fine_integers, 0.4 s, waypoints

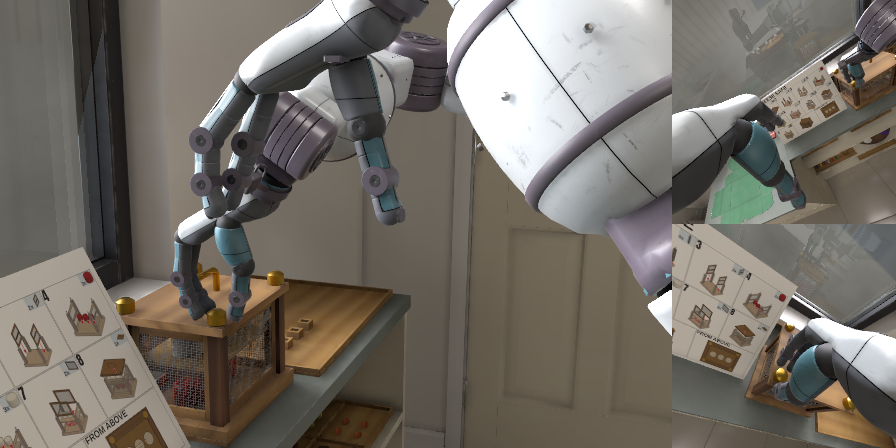R 697 229 193, -4 -1 -100, 98 -17 -4, 31, tips 21 32 154, 34 83 155, 8 83 155. L 459 546 411, 0 1 -100, -100 2 0, 119, tips 21 14 152, 30 -130 154, 6 -130 154. Base. Camera 230 1171 543, 30 -93 -23, -95 -31 0
69679,22868,19276,-23935,-20103,590,3080,2110,3216,15351,3353,8335,15467,850,8336,15499,45935,54644,41053,-21928,22444,61,11900,2136,1353,15193,2993,-12959,15360,576,-13012,15448,0,0,0

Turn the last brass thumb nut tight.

69679,22868,18676,-20748,-23252,493,1991,2110,3817,15351,3352,7811,15468,950,7737,15499,45938,54714,41007,-21927,22440,90,11900,2135,1353,15193,2993,-12959,15360,576,-13010,15449,2,-26,-2
